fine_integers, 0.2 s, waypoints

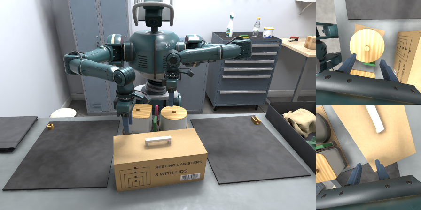R 530 -119 196, -1 0 -100, 99 -16 -1, 40. L 325 73 195, 0 0 -100, 99 -16 0, 69. Base. Camera 1255 -32 696, -87 4 -49, 4 100 0
53018,-11867,19576,-23918,-20287,92,3976,32479,7269,19459,23924,20349,41,6928,0,0,0

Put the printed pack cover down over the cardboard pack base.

55291,-7178,20340,-22725,-21696,-34,3976,31794,12792,18827,23961,20387,61,6928,-4,4,1
